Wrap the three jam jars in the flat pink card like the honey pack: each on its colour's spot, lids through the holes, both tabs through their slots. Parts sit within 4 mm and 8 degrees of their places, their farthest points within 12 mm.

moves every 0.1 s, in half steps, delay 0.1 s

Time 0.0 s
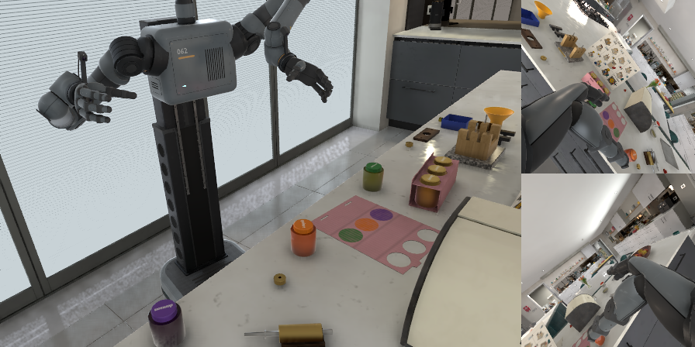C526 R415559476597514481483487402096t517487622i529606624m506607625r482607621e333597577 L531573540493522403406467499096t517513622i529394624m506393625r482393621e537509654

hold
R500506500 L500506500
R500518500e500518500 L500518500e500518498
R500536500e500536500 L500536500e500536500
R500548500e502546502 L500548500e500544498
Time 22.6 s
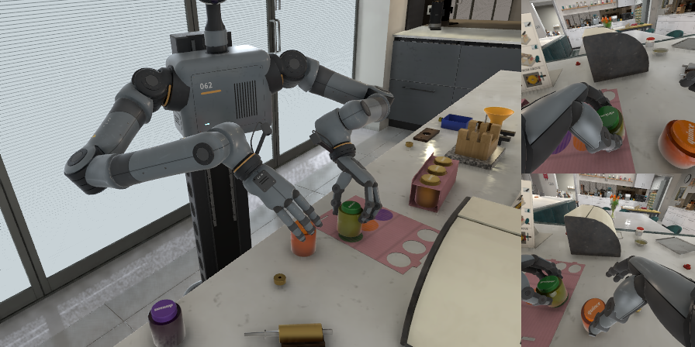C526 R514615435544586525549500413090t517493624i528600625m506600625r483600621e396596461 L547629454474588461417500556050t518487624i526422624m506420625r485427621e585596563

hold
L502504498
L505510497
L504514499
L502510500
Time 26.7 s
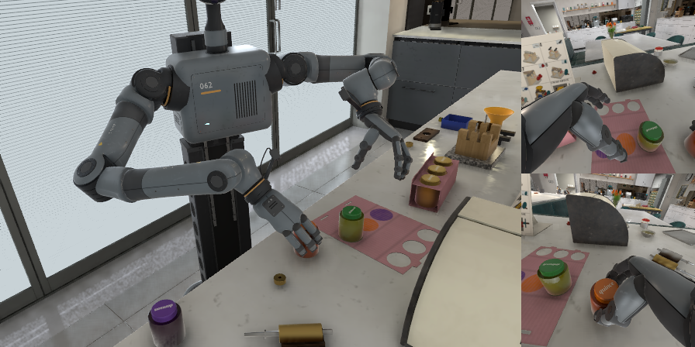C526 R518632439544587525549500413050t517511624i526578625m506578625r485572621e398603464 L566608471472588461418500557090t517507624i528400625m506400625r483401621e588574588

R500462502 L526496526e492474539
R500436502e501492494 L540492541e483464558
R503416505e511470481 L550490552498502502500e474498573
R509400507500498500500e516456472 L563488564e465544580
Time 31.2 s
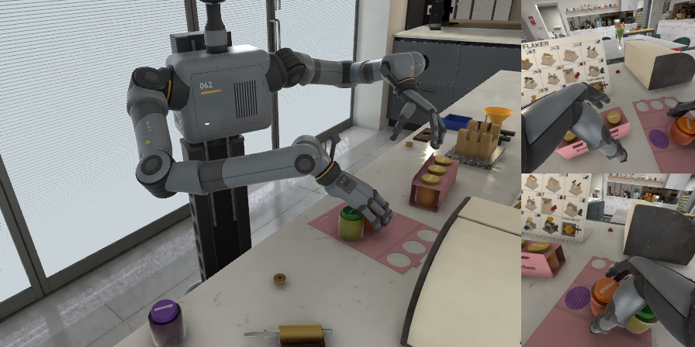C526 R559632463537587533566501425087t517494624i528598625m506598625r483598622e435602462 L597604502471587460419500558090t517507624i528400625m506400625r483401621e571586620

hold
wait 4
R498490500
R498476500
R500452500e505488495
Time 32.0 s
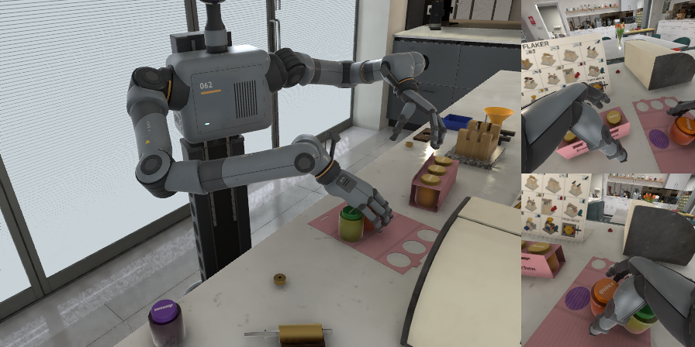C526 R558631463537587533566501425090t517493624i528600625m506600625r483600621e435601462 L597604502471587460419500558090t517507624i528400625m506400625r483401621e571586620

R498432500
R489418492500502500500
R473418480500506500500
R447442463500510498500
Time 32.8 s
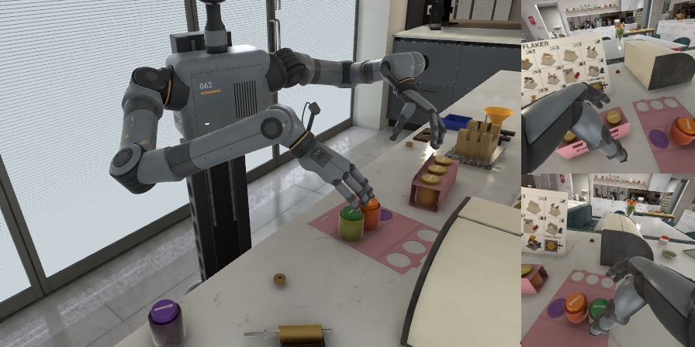C526 R541610449542586528556500417090t517493624i528600625m506600625r483600621e423595457 L596603502471587460419500558090t517507624i528400625m506400625r483401621e571586620

R418494441500518500500
R418494441502518500500e432500510
R416494440500516500500e433498512
R416496440500516500500e433496514
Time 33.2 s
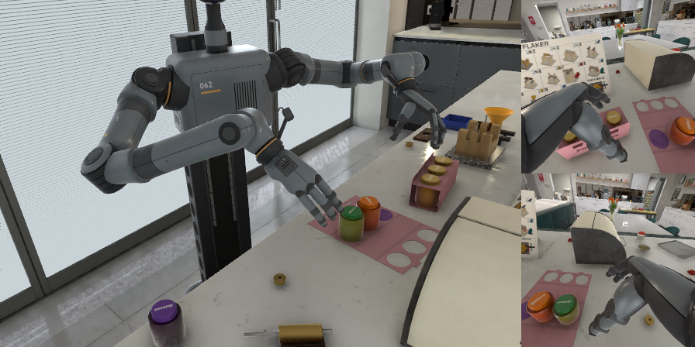C526 R524608436546586523545500410090t517493624i528600625m506600625r483600621e407594457 L597603502471587460419500558090t517507624i528400625m506400625r483401621e571586620

R416496440500516500500
R418498441500518500500
R418498441500518500500
R418500441500516500500
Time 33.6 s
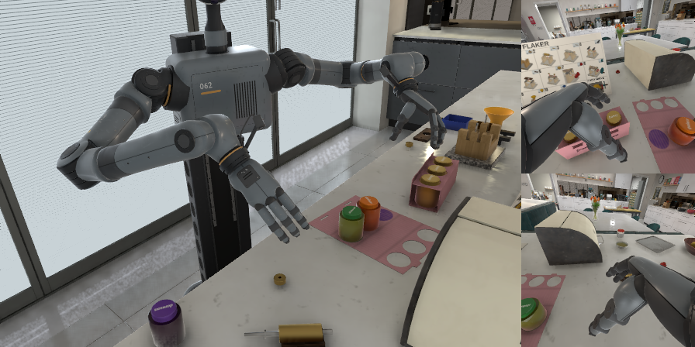C526 R506608422549586516533499405090t517493624i528600625m506600625r483600621e393592461 L597603502471587460419500558090t517507624i528400625m506400625r483401621e571586619

R417502438500516500500e452496525
R417504438500518498500e456496525
R418508441502518498500
R418508441500518500500
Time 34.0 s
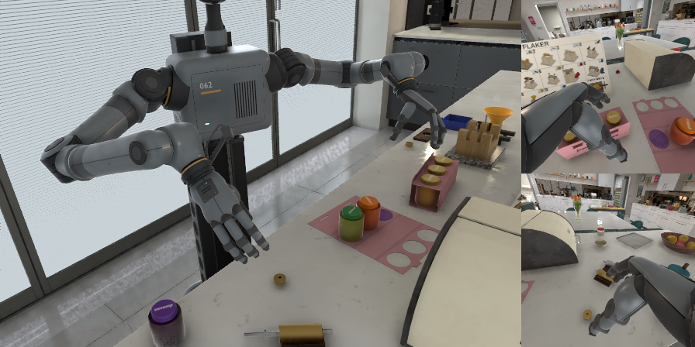C526 R488608408551585510520500402090t517493624i528600625m506600625r483600621e381591465 L597603502471587460419500558090t517507624i528400625m506400625r483401621e571586620

R418510441500518500500
R418512441500516500500
R418514441500516500500
R418516441500518500500e481502517
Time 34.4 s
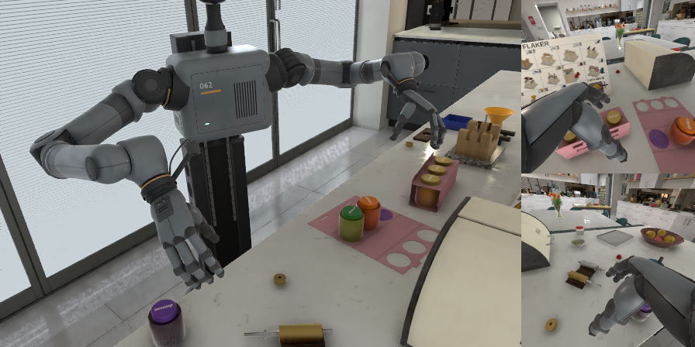C526 R470611395552585504508500400090t517493624i528600625m506600625r483600621e374588470 L597603502471587460419500558090t517507624i528400625m506400625r483401621e571586620

R420516441500518500500e486502514
R429516448500516500500
R440512456500512500500
R456508469500508500500
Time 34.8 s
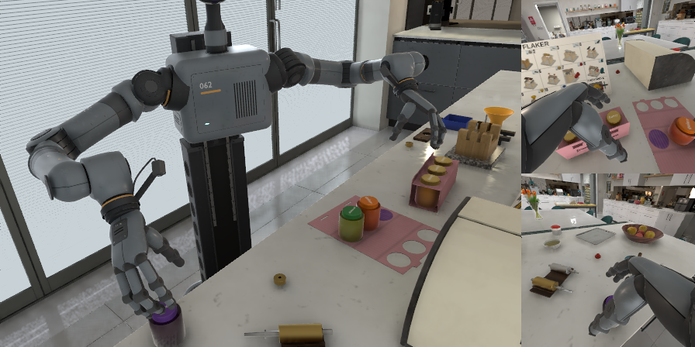C526 R454614383553585498496500400090t517493624i528600625m506600625r483600621e370588473 L596603502471587460419500558090t517507624i528400625m506400625r483401621e571586620

R473504482500506500500
R487502492
hold
hold
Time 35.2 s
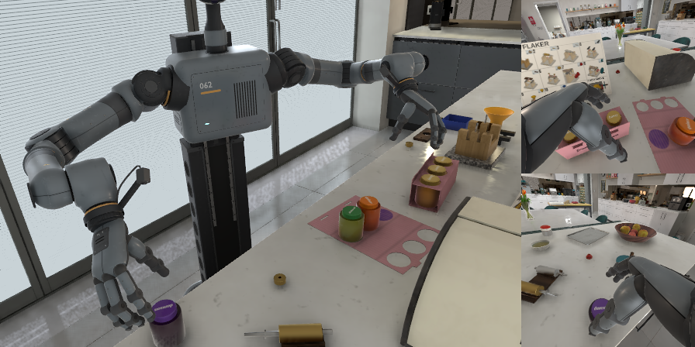C526 R449615379553585496492500400090t517493624i528600625m506600625r483600621e369587474 L597603502471587460419500558090t517507624i528400625m506400625r483401621e571586620

R502500500
hold
R502500498
R502500498
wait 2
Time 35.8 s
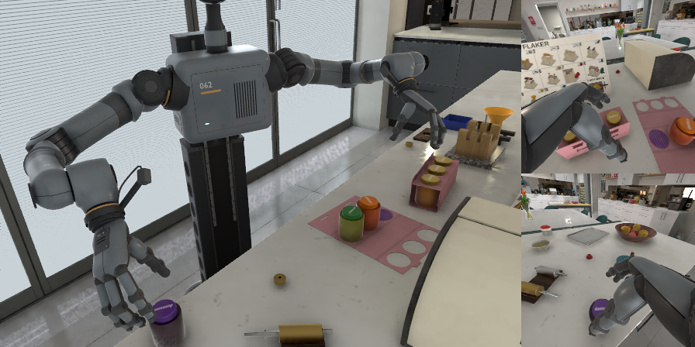C526 R449615379553585496492500400090t517493624i528600625m506600625r483600621e370587473 L597603502471587460419500558090t517507624i528400625m506400625r483401621e571586620

R497508504t500503500i500498500m500498500r500498500
R496518510t500509500i499492500m500492500r501493500
R502536510t500512500i499489500m500489500r501489500
R511550508t500511500i499490500m500489500r501489500
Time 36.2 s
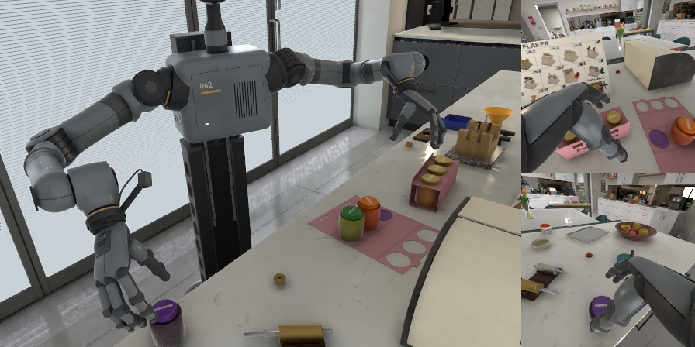C526 R449618380553585496492500400078t517500624i528594625m506594625r483595621e369588474 L597603502471587460419500558090t517507624i528400625m506400625r483401621e571586620

R514560504t500511500i499490500m500488500r501489500
R514560500t500511500i499490500m500488500r501489500
R510544500t500509500i499490500m500495500r501494500
R504528501t500497500i500496500m500500499r500495500
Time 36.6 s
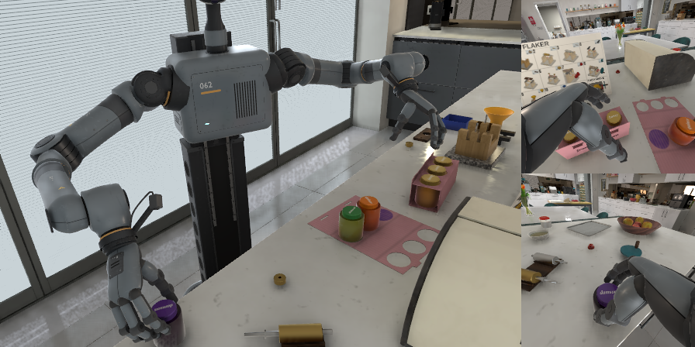C526 R452630380553585496492500400052t517511624i527580625m506581625r484580621e370592475 L597603502471587460419500558090t517507624i528400625m506400625r483401621e571586620

R500516500t500501500m500498500r500495500
R500508500t500509499i500496499m500494499
Rt501518498i499491498m500493499
Rt501519497i499491498
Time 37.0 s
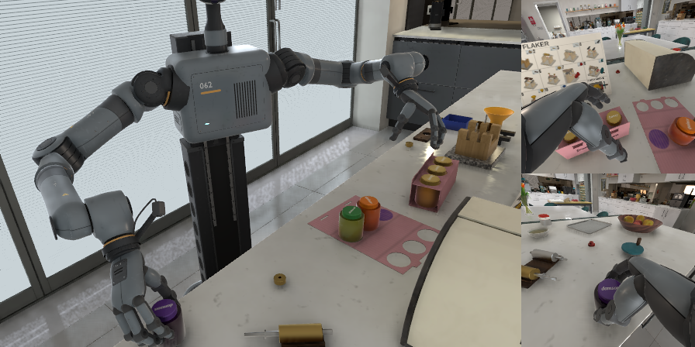C526 R452633381553585496492500400050t517512624i526577625m506581625r485575621e371594475 L597603502471587460419500558090t517507624i528400625m506400625r483401621e571586620

Rt501521497i499489499m500491499r500498499
Rr500497499
Rm500490499r500497499
Ri499490498
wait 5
R496500499
hold
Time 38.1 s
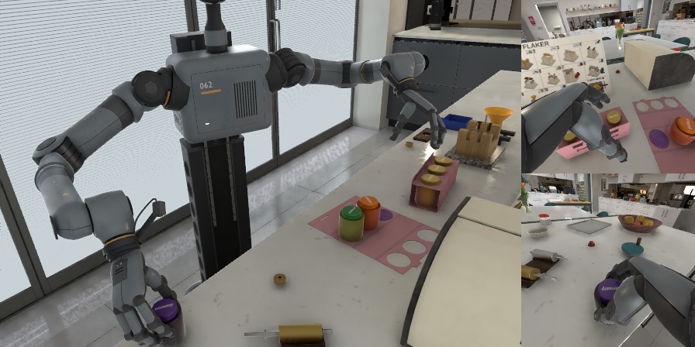C526 R452633381552585496492500400049t517512624i526576625m506580625r485574621e371594475 L597603502471587460419500558090t517507624i528400625m506400625r483401621e571586620

Rt501520497i499491498m500492498r500499500
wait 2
R500488500
R500472500
R500444500e496488497
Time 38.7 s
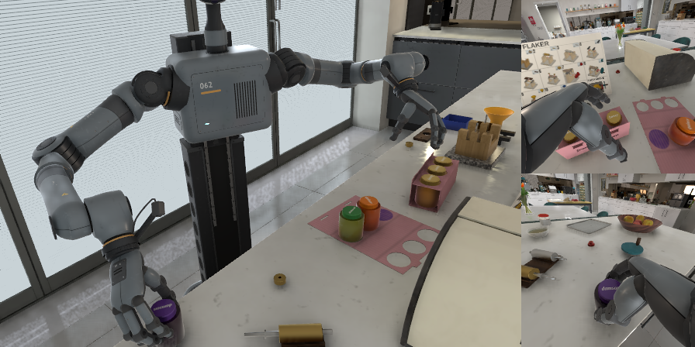C526 R452632381552585496492501400049t517513624i526576624m506580625r485574621e371593475 L597604502471587460419500558090t517507624i528400625m506400625r483401621e571586620

R502418502
R511402510
R523398520498496500500
R548426540500490500500
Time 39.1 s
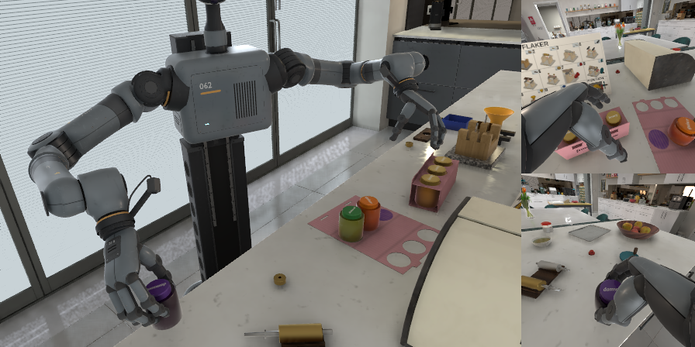C526 R452618381553585496492500400049t516513624i526576624m506580625r485574621e370589474 L596603501471587460419500558090t517507624i528400625m506400625r483401621e571586619

R572462556500486500500t503521497m500490498
R587488566500484500500
R590494569500482500500e525514484
R588496569500482500500e529518482
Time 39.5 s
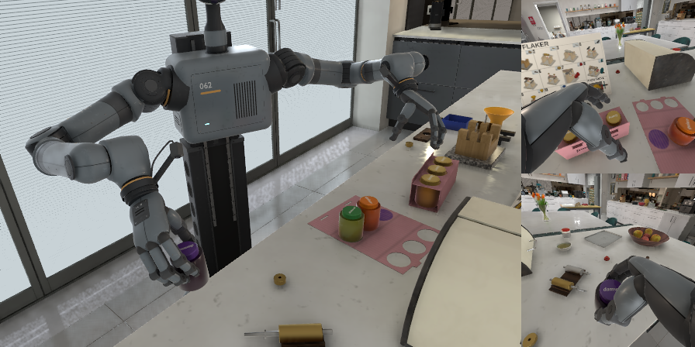C526 R466608392553585501501500400049t516513624i526576624m506580625r485574621e372586471 L596603501471587460419500558090t517507624i528400625m506400625r483401621e571586619

R588496569500482500500
R588494569500484500500
R588496569500484500500
R589496567500482500500
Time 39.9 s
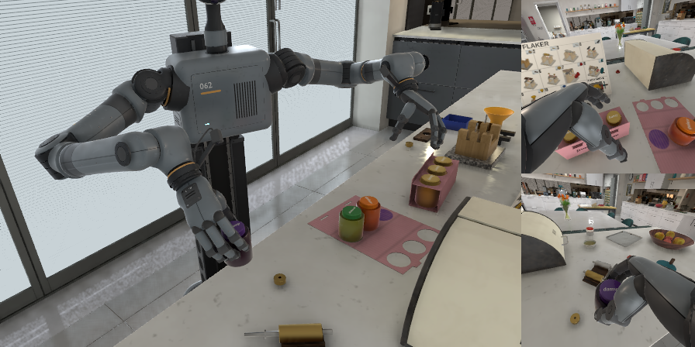C526 R486608407552585508514500401049t517513624i526576624m506580625r485574621e379589467 L597603501471587460419500558090t517507624i528400625m506400625r483401621e571586620

R587496566500482500500e552518478 L500500502
R586496568500482500500
R588496569500484500500
R588494569500484498500
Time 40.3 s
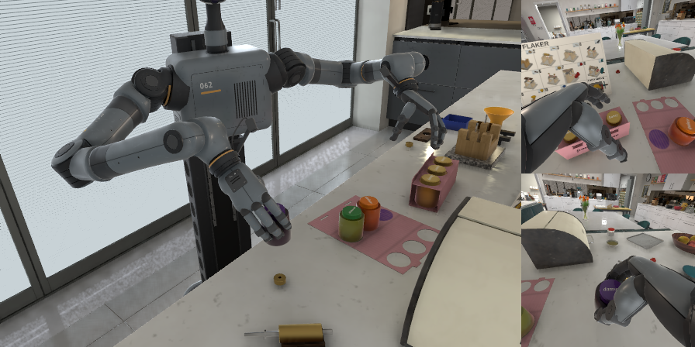C526 R505609422551585514527500404049t517513624i526576624m506580625r485574621e390592462 L597604501471587460419500558090t517507624i528400625m506400625r483401621e571586620

R588494569500482498500
R587496566500482500500e573512485
R587494566500484500500
R588496569500484500500
